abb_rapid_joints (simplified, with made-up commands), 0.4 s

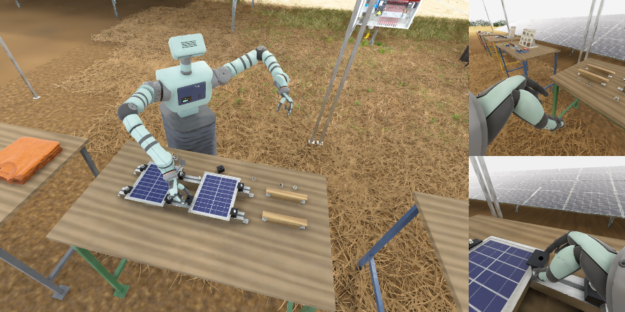R joints 104 62 -120 74 -141 21 -41, 734 -318 82, 49 50 -71, 72 -70 0, 19, tips 14 17 105, 14 60 105, 5 38 53. L joints 56 113 -54 110 -70 25 -138, 524 398 195, 29 -64 -71, -91 -42 1, 34, tips 13 -7 105, 13 -71 105, 5 -36 63. Torso joints 204. Base. Camera 1361 -487 966, -60 39 -70, 53 85 3
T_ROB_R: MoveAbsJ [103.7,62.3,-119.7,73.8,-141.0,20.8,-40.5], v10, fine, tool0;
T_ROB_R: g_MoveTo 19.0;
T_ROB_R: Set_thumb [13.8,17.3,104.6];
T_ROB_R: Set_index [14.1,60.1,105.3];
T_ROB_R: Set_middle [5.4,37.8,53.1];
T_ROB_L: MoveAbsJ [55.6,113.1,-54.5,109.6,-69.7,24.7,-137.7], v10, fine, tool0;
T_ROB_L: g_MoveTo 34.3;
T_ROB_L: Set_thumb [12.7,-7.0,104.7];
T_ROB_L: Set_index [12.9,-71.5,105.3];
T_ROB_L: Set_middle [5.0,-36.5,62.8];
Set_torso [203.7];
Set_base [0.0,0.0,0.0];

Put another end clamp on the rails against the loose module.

T_ROB_R: MoveAbsJ [107.0,60.0,-125.1,72.3,-130.8,20.2,-46.3], v60, fine, tool0;
T_ROB_R: g_MoveTo 3.7;
T_ROB_R: Set_thumb [15.4,37.3,99.6];
T_ROB_R: Set_index [15.8,40.7,99.4];
T_ROB_R: Set_middle [5.4,37.3,53.8];
T_ROB_L: MoveAbsJ [55.7,113.2,-54.4,109.7,-69.6,24.7,-137.8], v10, fine, tool0;
T_ROB_L: g_MoveTo 34.7;
T_ROB_L: Set_thumb [12.7,-6.7,104.7];
T_ROB_L: Set_index [12.9,-71.7,105.3];
T_ROB_L: Set_middle [5.0,-36.4,63.1];
Set_base [-0.1,-0.1,0.0];
